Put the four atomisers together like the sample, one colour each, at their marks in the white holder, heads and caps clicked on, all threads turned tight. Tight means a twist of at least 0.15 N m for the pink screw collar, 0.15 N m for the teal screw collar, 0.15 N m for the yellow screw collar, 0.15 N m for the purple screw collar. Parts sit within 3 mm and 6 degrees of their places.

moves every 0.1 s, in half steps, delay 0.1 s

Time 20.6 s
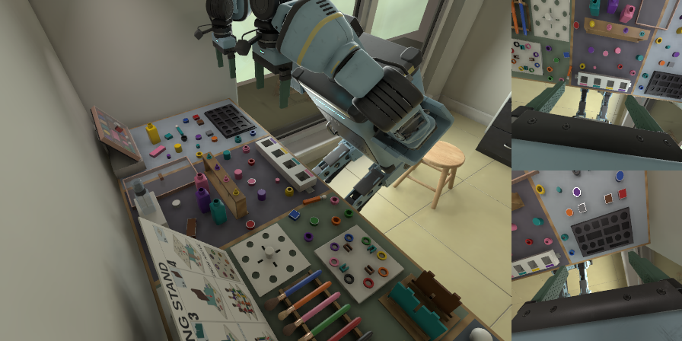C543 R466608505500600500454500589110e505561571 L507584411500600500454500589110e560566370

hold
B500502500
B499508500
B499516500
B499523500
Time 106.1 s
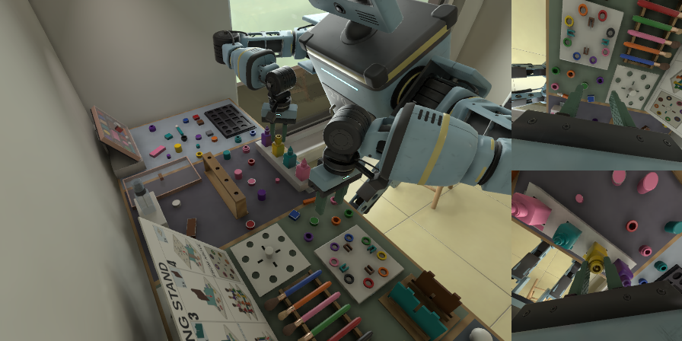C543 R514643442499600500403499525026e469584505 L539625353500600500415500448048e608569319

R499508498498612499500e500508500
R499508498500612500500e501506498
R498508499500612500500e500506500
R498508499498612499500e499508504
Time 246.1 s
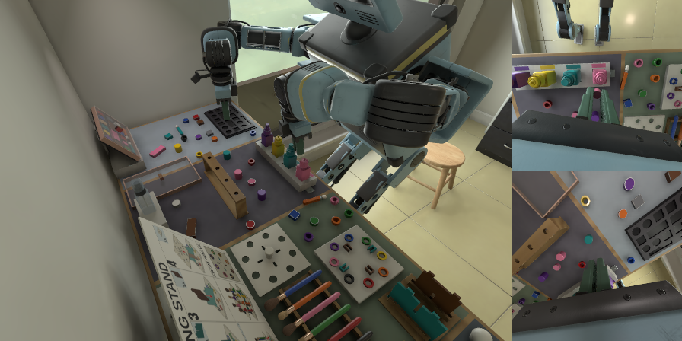C543 R470627453500600500489500599003e470581529 L530631412516599505528500404014e555557344

L515512500
L504504499
hold
L500502500
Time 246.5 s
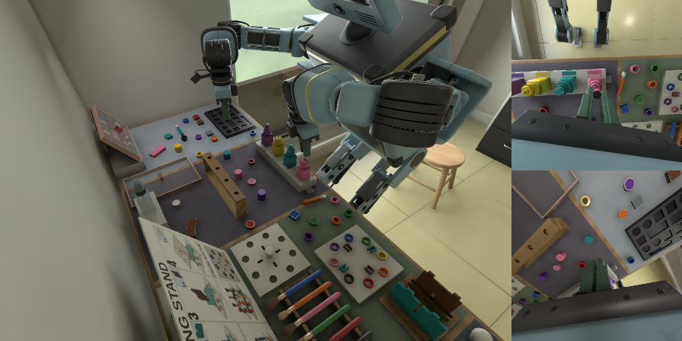C543 R470627453500600500489500599003e470582529 L533633411517598505528500404014e557556342

hold
hold
hold
L498506501
L497514503
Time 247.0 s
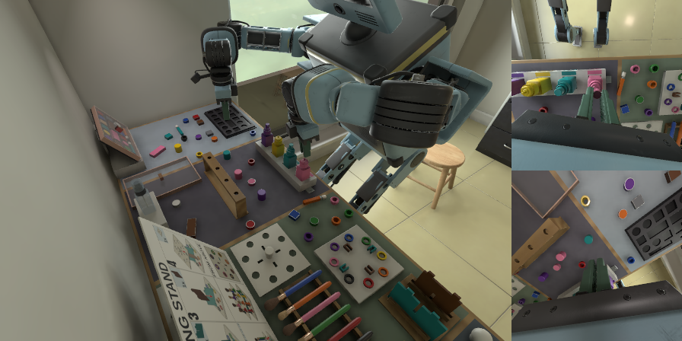C543 R470627453500600500489500599003e470582529 L533633411517598505528500404014e557556342

L498516501
L500512500
L500510500
L500512500
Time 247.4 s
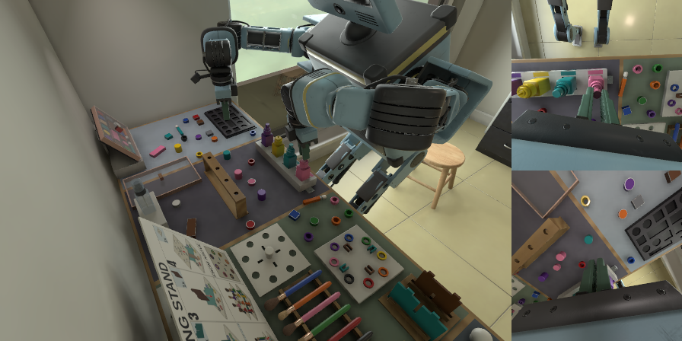C543 R470627453500600500489500599003e470582529 L533636412517598505528500404014e555558343

L500510500500508500500
L500510500500516500500
L500510500500518500500
L500512500500520500500
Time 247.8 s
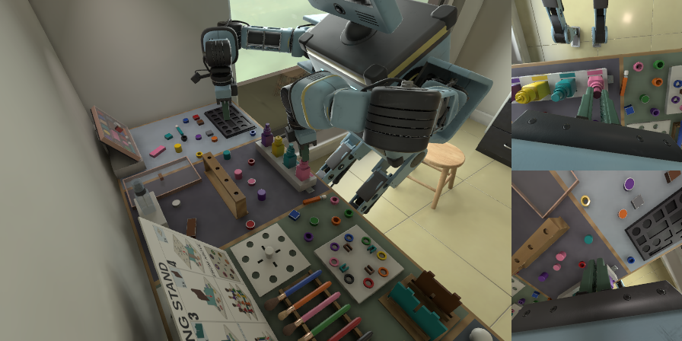C543 R470627453500600500489500599003e470582529 L533637412517598504521500402014e554559343

L500512500500522500500
L500512500500520500500
L500512500500512500500
hold
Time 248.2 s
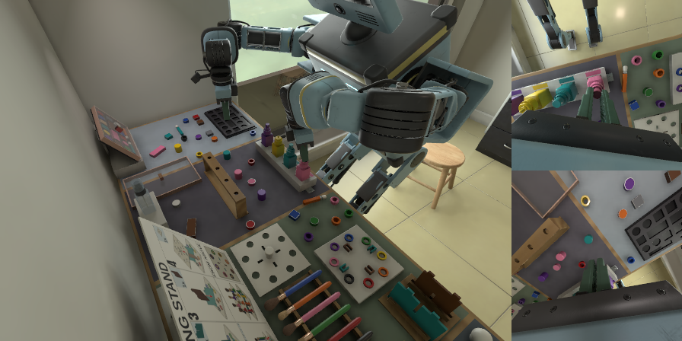C543 R470627453500600500489500599003e470582529 L533638412518598501507500400014e553560344

hold
hold
L500508500500500500510
L500508500500500500508
hold
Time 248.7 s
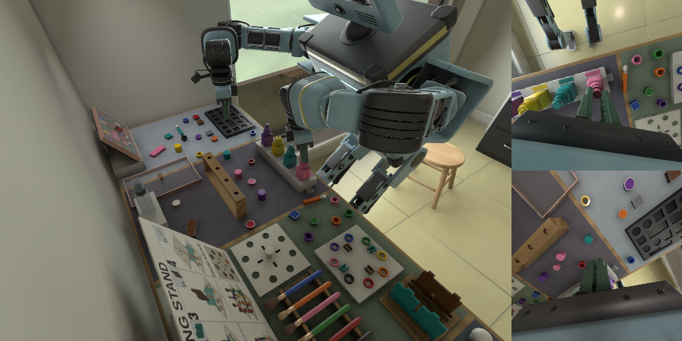C543 R470627453500600500489500599003e470582529 L533639412518598501506500400022e553561344

hold
L500490500501500504500
L500476500499500510500
L500470500499500518500
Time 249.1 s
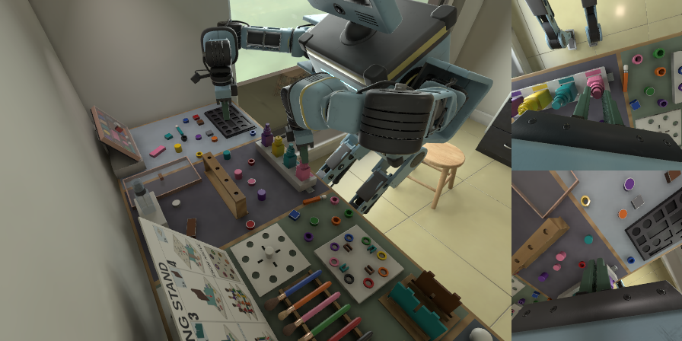C543 R470627453500600500489500599003e470582529 L533638412516599501506500400022e553561344

L498476499499500527500
L498484499498500522500
L500492500499500510500
hold
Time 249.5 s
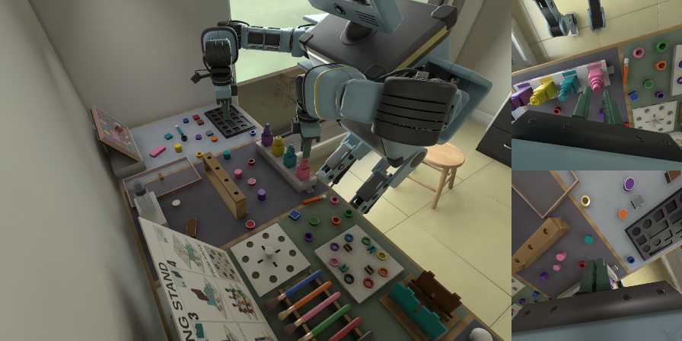C543 R470627453500600500489500599003e470582529 L533633412500600500506500400022e557555342

hold
L500500500500500500485
hold
hold
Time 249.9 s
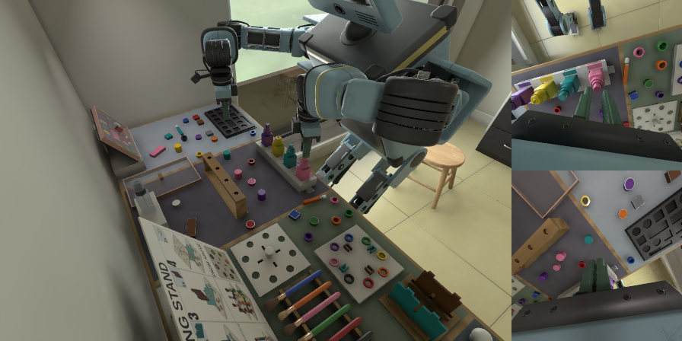C543 R470627453500600500489500599003e470582529 L533633412500600500506500400012e558555342

hold
L500502500
L500510500e497498505
L500518500
L500520500
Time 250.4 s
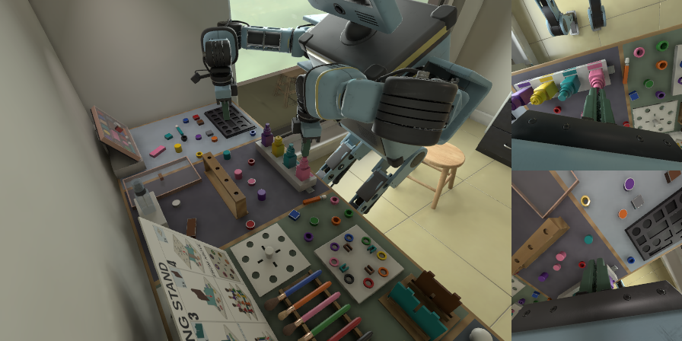C543 R470627453500600500489500599003e470582529 L533634412500600500506500400003e557555343

L500520500
L500522500
L500528500
L500530500
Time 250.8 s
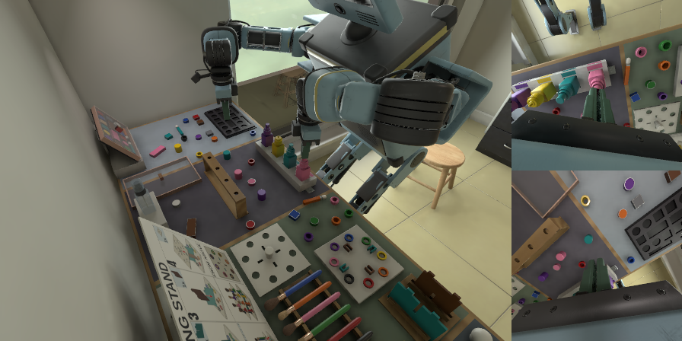C543 R470626453500600500489500599003e470582529 L532636412499600500506500400003e557556343

hold
hold
R479500503 L501508498
R454498509 L501486496
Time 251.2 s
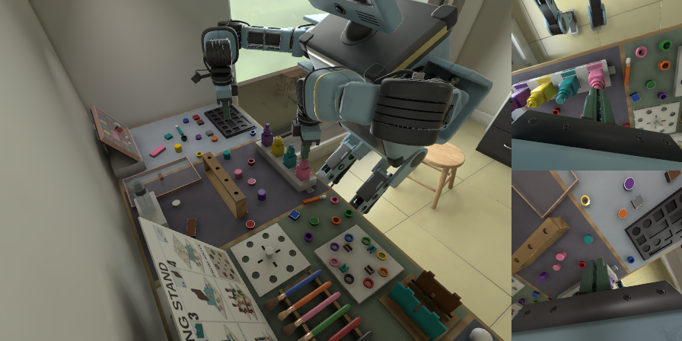C543 R469627453500600500488500599003e470582529 L533636412500600500506500400003e556556343

R423496517498500499500 L503456488
R407494523 L510432471500496500524
R420496522 L522452440499492498500e573484457
R445498514 L530488409499490496500e592508439
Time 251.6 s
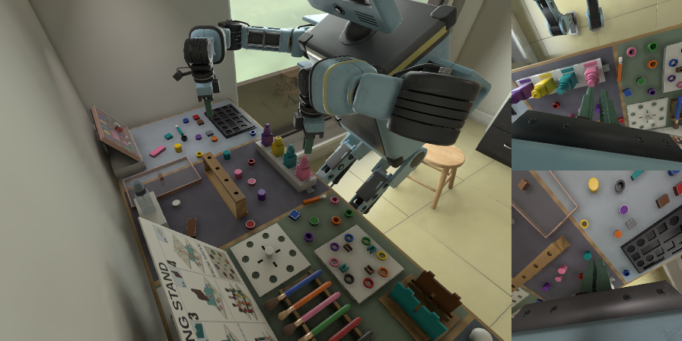C543 R451626458501600499489501599003e471582531 L535626405501600500509500400026e567552337

R472498505 L535510389502488494500e606532433
R492498500 L538516386502486494500e616542437
R500500500 L540518386499486496500
L540518386499488496500e616564458
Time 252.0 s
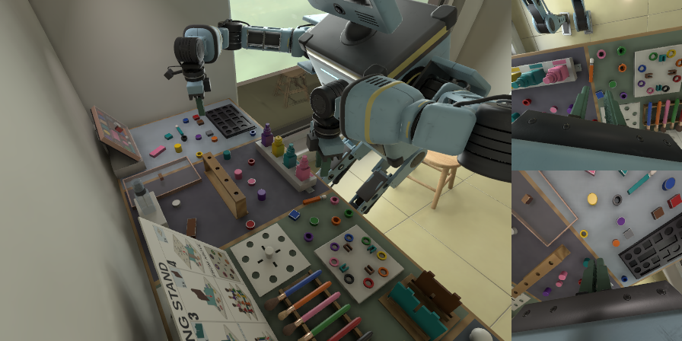C543 R447625458500600500488500599003e471582531 L541628383504600502517501402027e585558326

L538520386500488494500e611568469
L539520384500486494500
L539518384499486496500
L538518386499486496500
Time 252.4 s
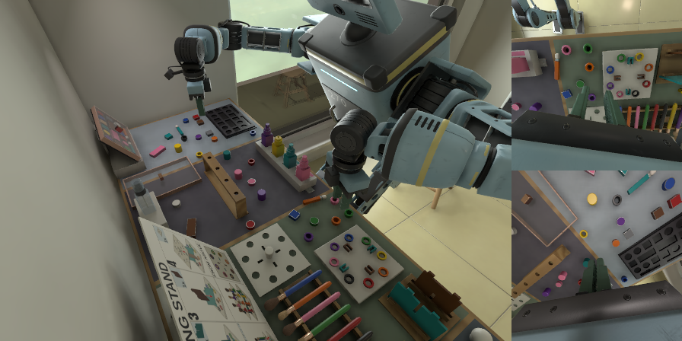C543 R447625458500600500488500599003e471582531 L550632359507600503527501404027e610572319

L538518386500486494500
L537518383500486494500
L537518383499488496500
L537518383499488496500
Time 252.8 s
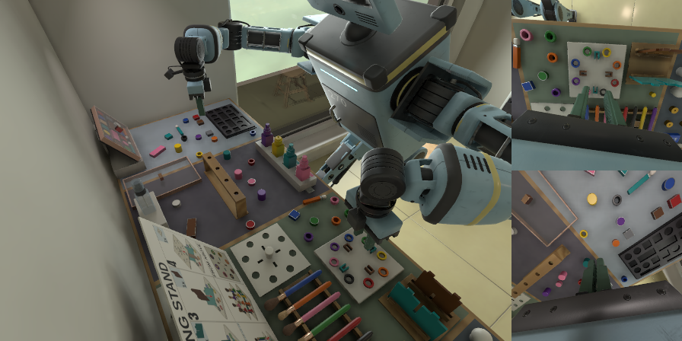C543 R447625458500600500488500599003e471582531 L558636334510599505537501407027e627581320

L539518384499486496500
L536518385499486496500
L535524389502488494500
L534532395501488496500
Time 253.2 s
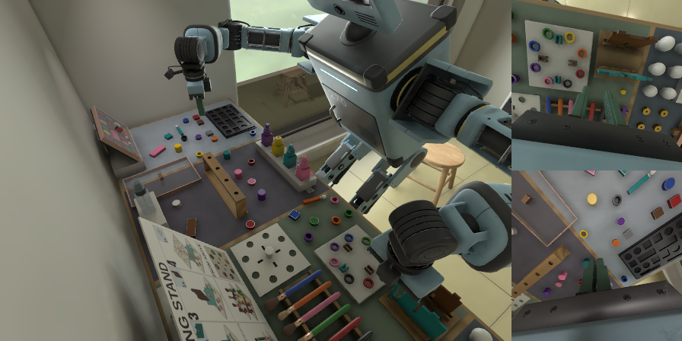C543 R447625458500600500488500599003e471582531 L566640309513599507546501411027e634585322

L528546410499490496500e487496495
L521556429499492498500e480496491
L510556455e481500493
L503548482498498499500e487504495
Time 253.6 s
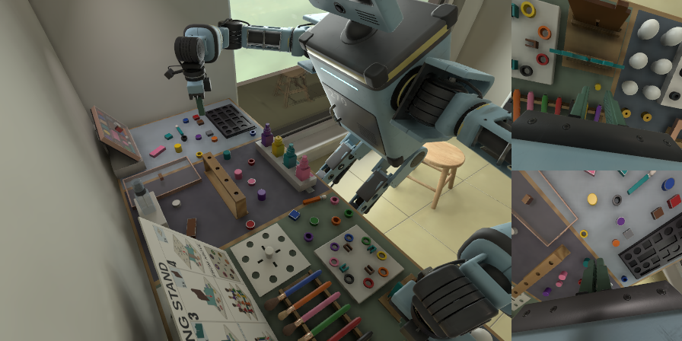C543 R447625458500600500488500599003e471582531 L572651292515598510552501415027e632585321

L497526495e493502496
Le498500499
L498500499
hold
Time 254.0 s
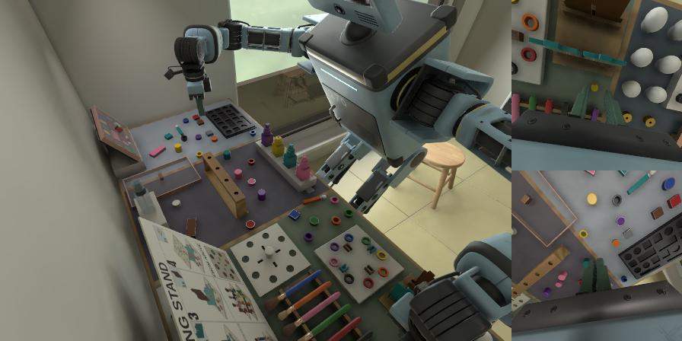C543 R447625458500600500489500599003e471582531 L571656290515598509552500415027e630586320

hold
hold
L499516504
L500532508
L500540506
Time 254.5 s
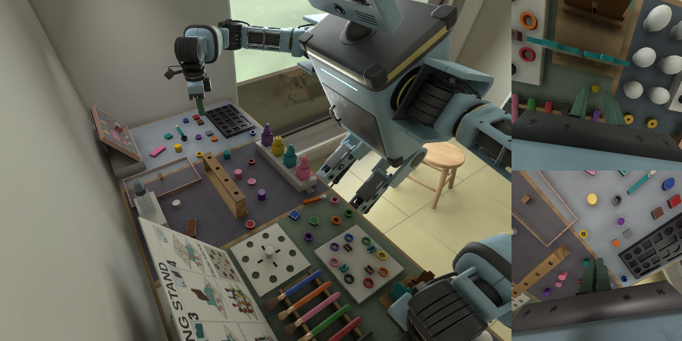C543 R447625458500600500488500599003e471582531 L571658291515599509552500415027e630586320

L499538502
L500524500
hold
hold
